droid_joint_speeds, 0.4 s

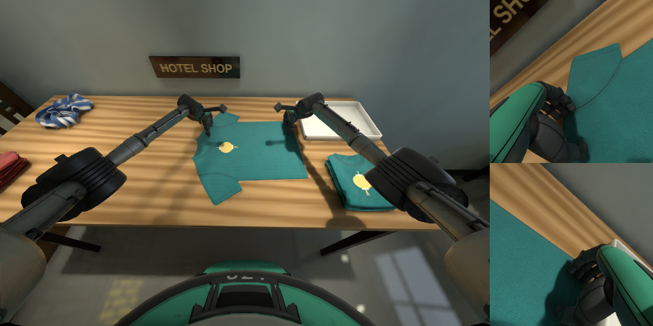R joints 61 21 -53 49 38 -50 23, 699 -196 817, 1 1 -100, 100 3 1, 50, tips 15 14 124, 21 79 126, 4 79 125, -13 80 122, -27 82 109. L joints 62 21 -59 55 34 -52 37, 690 164 816, 2 -1 -100, -100 -3 -2, 50, tips 15 -15 124, 21 -79 125, 4 -80 125, -12 -80 122, -28 -82 109. Torso joints 277. Base. Head 0 48. Camera 117 0 1323, 60 0 -80, 0 -100 0

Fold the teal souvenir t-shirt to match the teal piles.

[0.01, -0.04, 0.00, -0.10, 0.01, 0.05, -0.04, 0.49, 0.000, 0.003, 0.000, 0.000, -0.003, 0.000, 0.000, -0.004, 0.000, 0.000, -0.004, 0.000, 0.000, -0.003, 0.000, 0.00, -0.04, 0.00, -0.09, 0.00, 0.05, -0.02, 0.50, -0.001, -0.003, 0.000, 0.000, 0.003, 0.000, 0.000, 0.003, 0.000, 0.000, 0.003, 0.000, 0.000, 0.003, 0.000, -0.001, 0.000, 0.000, 0.000, 0.00, 0.00]
